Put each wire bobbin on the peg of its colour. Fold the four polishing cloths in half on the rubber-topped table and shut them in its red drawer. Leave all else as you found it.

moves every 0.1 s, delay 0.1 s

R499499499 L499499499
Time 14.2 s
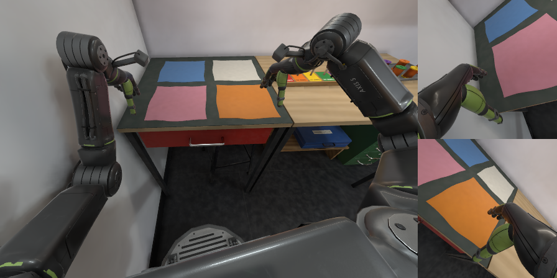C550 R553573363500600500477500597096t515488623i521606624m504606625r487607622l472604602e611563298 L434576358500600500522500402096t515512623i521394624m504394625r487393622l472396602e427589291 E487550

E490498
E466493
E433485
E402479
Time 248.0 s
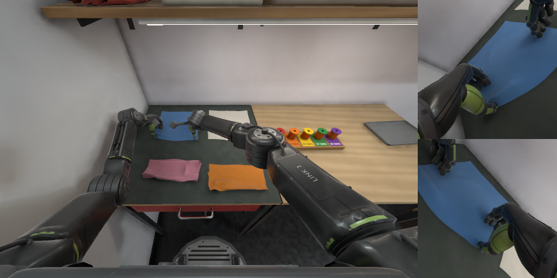C549 R477644389498600506476494597046t514514625i521574625m504576625r487571622l473574610e535574309 L429643393501600505475506403046t516486624i521427625m504423625r488428622l472426610e427604293 E500549

Rt501502500i500501500r500502500l500502500 Lt500496500i500501500r500501500
Rt501508500i500497500m500499500r500496500l500496500 Lt500490499i500504499m500502499r500502500l500502500
Rt501502500i500499500m500498500r500501500l500501500 Lt500497500i501500500m500500501
Rt501508499i500498500m500499500r500497500l500497500 Lt500492499i500502500m500501500
Rt502514498i500496499m500498499r500497500l500497500 Lt499499500i500498500m500502500r500497500l500497500
Rt501504500i500499500m499500500r500498500l500498500 Lt500494500i500501500m500501500r500501500l500501500
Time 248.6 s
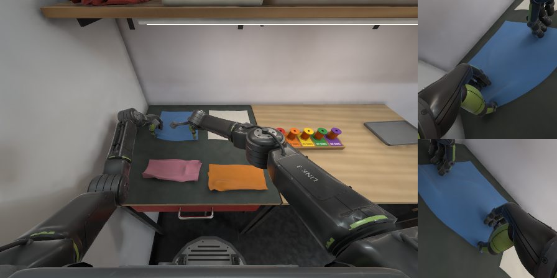C549 R477644389498600506476494597043t514514625i521571625m504573625r487571622l473572610e535574309 L429643393501600505475506403042t516484624i521430625m504425625r488431622l472429610e427604293 E500549

Rt501509499i500497500m500498500r500497500l500497500 Lt500488499i500503500m500502500
Rt501504500i500501501m500500501 Lt501482497i500507499m500503499
Rt501510499i500497500m500498500 Lt500495500i500499500m500501500r500502500l501502500
Rt501504500i500503500m500501500r500506500l500506500 Li500495500r500496500l501496500
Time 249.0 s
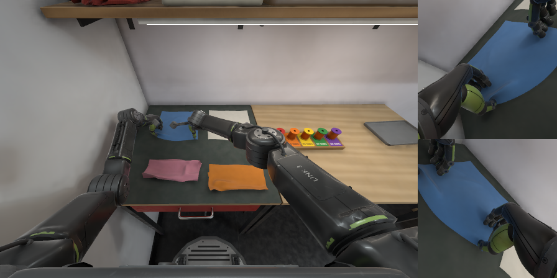C549 R477644389498600506476494597038t514517624i521569625m504572625r487567622l473569610e535574309 L429643393501600505475506403029t515475623i521434625m504428625r488432622l472429610e427604293 E500549

Rt501505500i500503500r500506500 Li500494501r500495500
Rt501506500m500501500 Lt499504501
Rt501506500i500498500m500499500r500494500l500494499 L501501498t500501500i500501500r500504500l500504499
Rt501510499i500494500m500497500 Lt500495500i500504500m500502500
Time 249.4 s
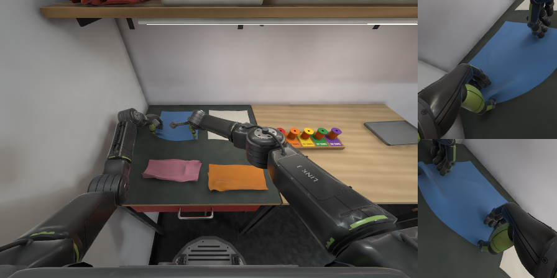C549 R477644389498600506476494597040t514517625i521572625m504573625r487573622l472575610e535574309 L429643393502600506475506403034t515477624i521428625m504427625r488427622l473426610e427604293 E500549

Rt501506499i500499500m500499500r500495500l500495500 Lt500499500i500501500m500501500
Rt501512498i500497499m500498499r500498500l500498500 Lt500494500i500503500m500502500
Rt501506500i500503500m500499500r500505500l500505500 Lt500502500i500499500r500497500l500497500
Rt501504500i500498500r500498500l500498500 Lt500500501i500501500m500501500r500502500l500502500
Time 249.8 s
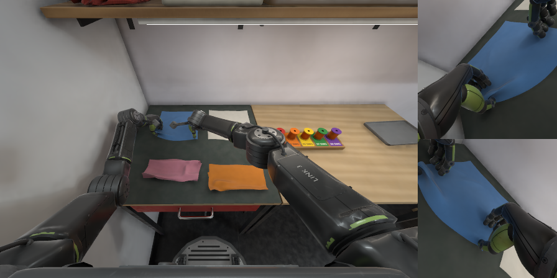C549 R477644389498600506476494597034t515520624i521568625m504570625r487566622l472568609e535574309 L429643393502600506475506403030t515474624i521431625m504429625r488433622l473430609e427604292 E500549

Rt501507499i500496500m500499500l500497500 Lt500495499i500503500m500502500r500503500l500503500
Rt501504500i500499500m500500501l500496500 Lt500499500i500501500m500500501
Rt501510499i500498500m500498500l500498500 Lt500493499i500504500m500502500r500502500l500503500
Rt501505500m500499500r500498500l500498500 Lt500501500i500499500r500496500l500497500
